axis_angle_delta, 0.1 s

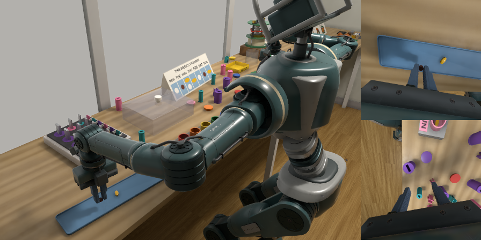R 301 -415 152, 0 0 -100, 94 34 0, 54. L 318 571 50, 1 -1 -100, -16 -99 0, 13. Base. Camera -292 900 685, 58 -65 -50, -74 -67 0

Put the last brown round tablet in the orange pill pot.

left position: 0.3 -4.5 2.6; rotation: -0.56 0.73 -0.40 0.1; gripper: 0.9
base: 0.0 0.0 0.0
